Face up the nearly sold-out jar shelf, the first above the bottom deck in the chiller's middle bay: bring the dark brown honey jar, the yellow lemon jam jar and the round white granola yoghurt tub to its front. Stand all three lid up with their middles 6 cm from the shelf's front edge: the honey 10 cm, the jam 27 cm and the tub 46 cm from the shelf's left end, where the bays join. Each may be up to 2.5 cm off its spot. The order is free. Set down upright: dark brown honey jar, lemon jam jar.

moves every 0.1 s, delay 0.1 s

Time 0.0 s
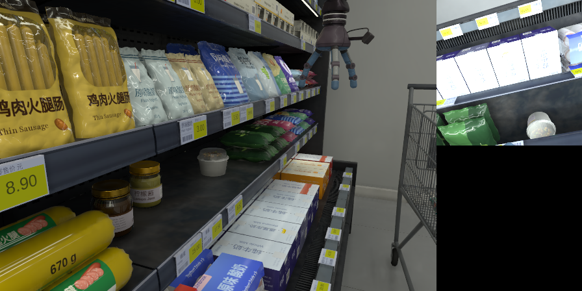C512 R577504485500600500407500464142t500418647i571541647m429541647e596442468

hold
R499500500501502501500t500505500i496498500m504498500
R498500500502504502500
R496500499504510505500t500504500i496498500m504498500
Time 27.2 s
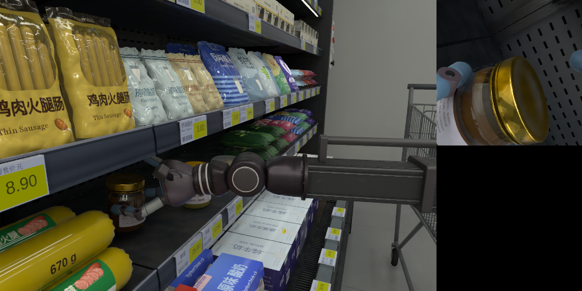C512 R459554409403519517505451587095t500453646i559534647m457529649e543542394

R534507495499500496500
R523509497499500495500
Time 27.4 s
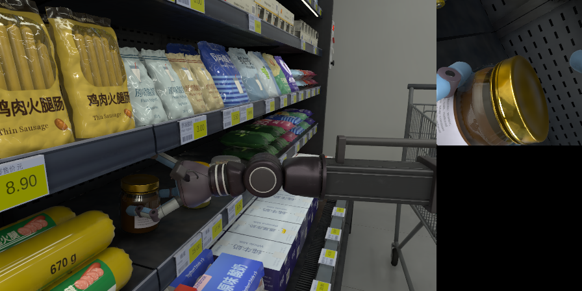C512 R464555408403520517505451587095t500453646i559534647m457529649e547542394

R512509498499500495500
R504506499
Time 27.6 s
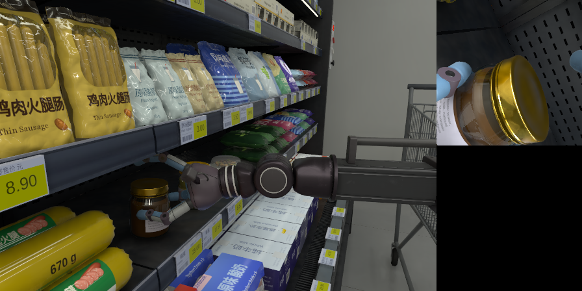C512 R468557407404523516503452587095t500453646i559534647m457529649e551542393

R501503500500500498500
hold
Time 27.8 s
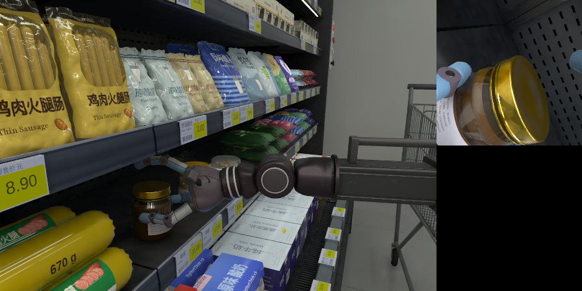C512 R468558407404525516502452588095t500453646i559534647m457529649e552542393

hold
hold
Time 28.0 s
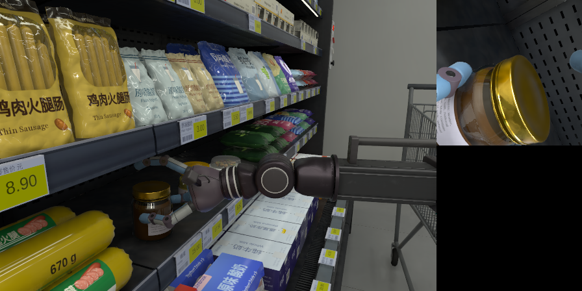C512 R468558407405525516502452587095t500454646i559534647m457530649e552542393

R501500500t500496500m512489499
R502500500t500499500m504496500
Ri501500500m499500500
R503501499t500502500i501501500m498502500
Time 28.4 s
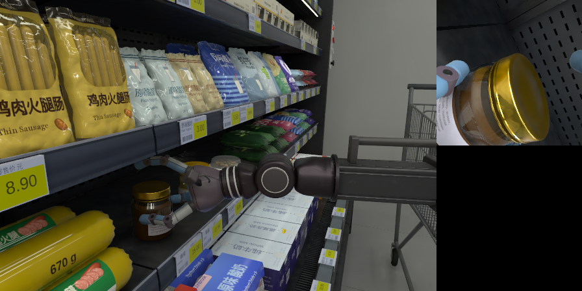C512 R469558407405525516502452588097t500450647i559534647m458529649e552542393

R508501498t500501500i502501500m498502500
R517500497t500499500i503502500m498501500
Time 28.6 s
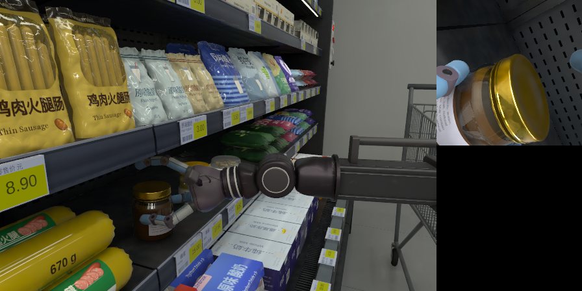C512 R469558407405525516502452588098t500451647i560534647m457531649e552542393

R534499494t500493500i505503500m493502500
R549499492500500501500t500480500i510505500m486504499
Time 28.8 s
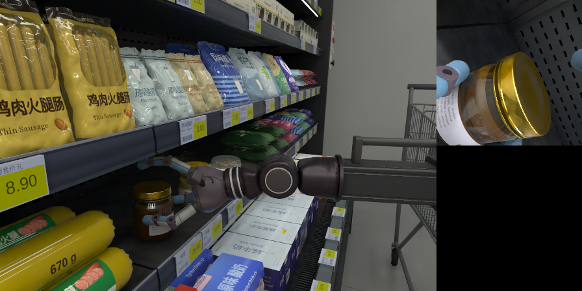C512 R471558407405525516502452588100t500451647i561535647m456532649e554542393

R557498490t500483500i507504500
R556497490500500502500i502501500m492501498
